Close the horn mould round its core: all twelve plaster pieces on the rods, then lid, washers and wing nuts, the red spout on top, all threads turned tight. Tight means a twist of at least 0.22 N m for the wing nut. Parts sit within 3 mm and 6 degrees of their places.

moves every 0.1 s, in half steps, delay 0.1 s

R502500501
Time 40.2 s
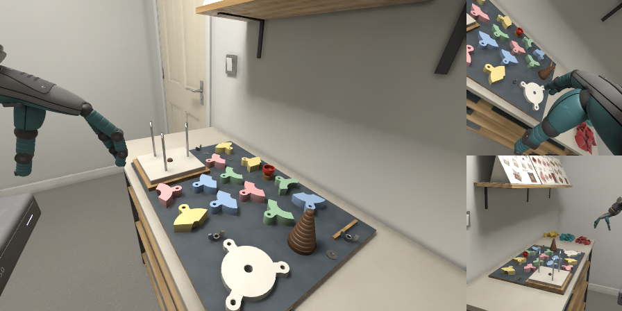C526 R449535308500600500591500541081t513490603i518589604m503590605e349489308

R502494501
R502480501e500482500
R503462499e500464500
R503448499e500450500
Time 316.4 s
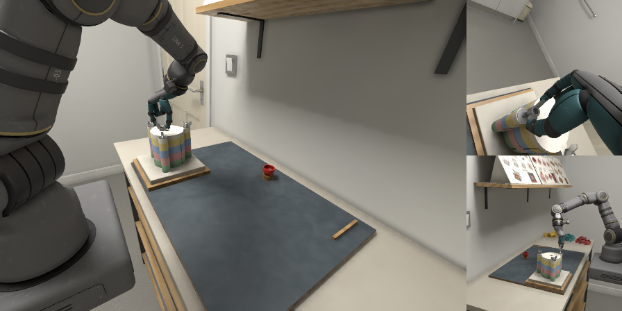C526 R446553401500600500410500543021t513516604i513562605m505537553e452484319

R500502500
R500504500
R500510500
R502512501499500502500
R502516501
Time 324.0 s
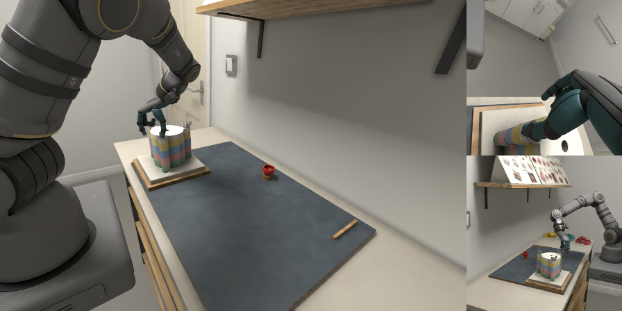C526 R440559398500600500402500518031t514509604i512567605m505537562e456487323

R486498497500498500500t501506500
R475498497500496500500t500506500
R473500505500496500500
R473500515500496500500
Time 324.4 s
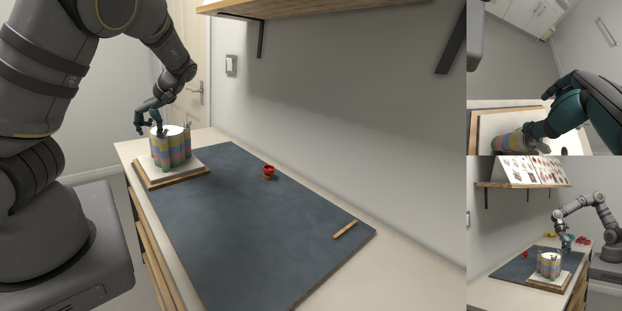C526 R437559398500600500401500516029t515511605i512567605m505537562e455486323

R482500525500496500500t499504500
R492500531500496500500t498503500
R505500532500496500500t497502500
R515500529500496500500t496501500
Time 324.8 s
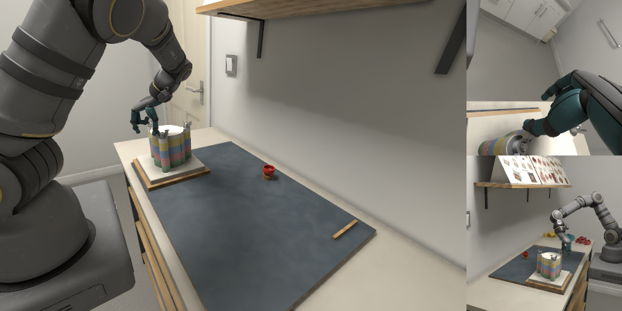C526 R434559401500600500401500514026t516514605i512567605m505537562e456488327

R524500522500496500500t496500500
R531500514500496500500t495498499
R535500503500496500500t495497499
R535500492500496500500t496495500
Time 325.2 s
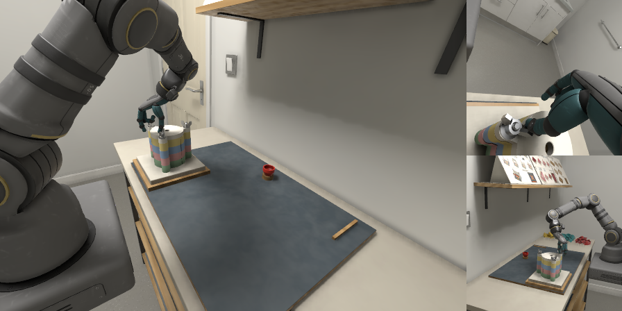C526 R438559406500600500401500511023t513517604i512567605m505537562e459491331

R531500480500496500500t497494500
R523500472500496500500t499493500
R513500466500496500500t501493500
R501500464500496500500
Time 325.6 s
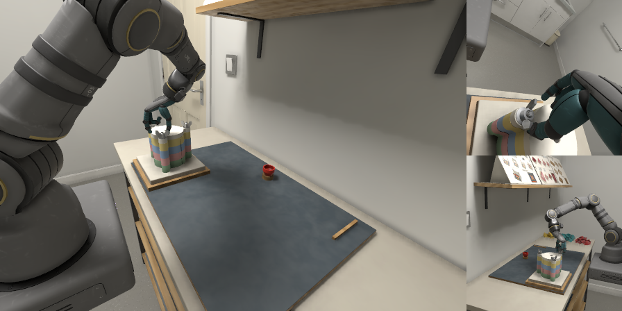C526 R443559403500600500400500509027t509513604i512567605m505537562e460491329

R489500466500496500500t504496500
R479498471500496500500t505498501
R471498480499496502500t506499501
R467498492499496502500t506502501
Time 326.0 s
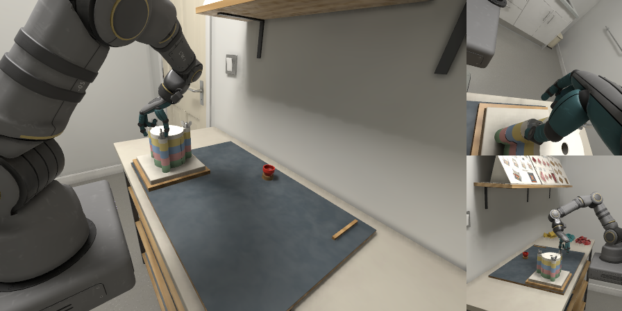C526 R441560397501600500400501506034t510506604i512567605m505537562e458489325

R466500504499496502500t505505500
R471500515500496500500t504507500
R478500524t502508500
R489500530500496500500t500508500
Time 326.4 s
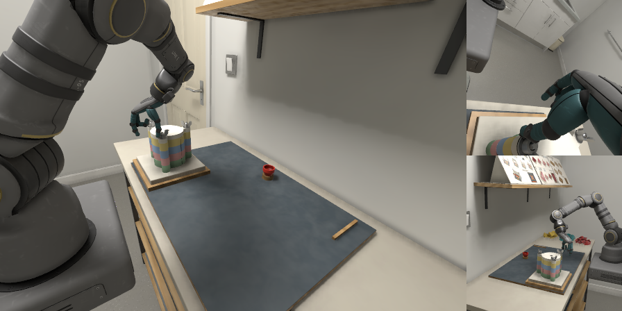C526 R435560398500600500400500503033t516506604i512567605m505537562e457488326

R501500532t498508500
R511500532502496501500t496506500
R522500526502496501500
R532500518t494501500
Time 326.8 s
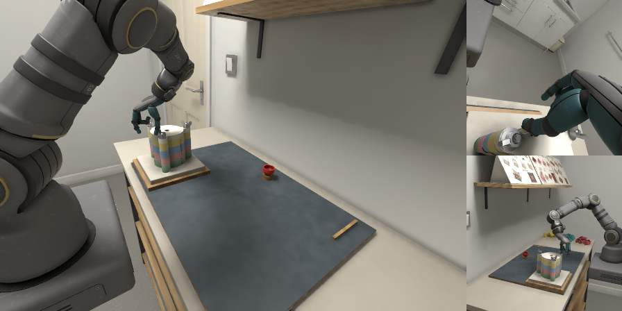C526 R435560404500600500400500501025t517515605i512567605m505537562e458491331

R536500505500496500500t494499500
R536500495500496500500t495496500
R532500482500494500500t497495500
R527500474t498493500
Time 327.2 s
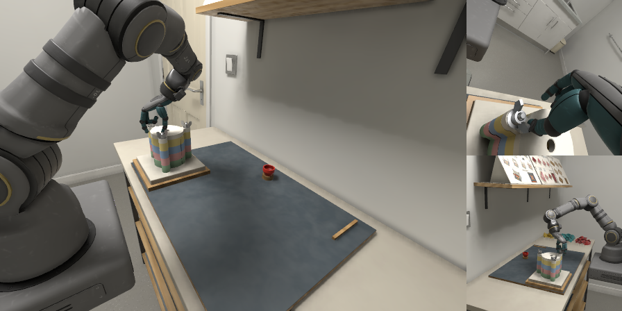C526 R441560405500600500400500499023t511517604i512567605m505537562e461493333

R516500470500496500500t500493500
R504500472t502494500
R497500475500498500500t503495500
R494500476500498500500t504496500
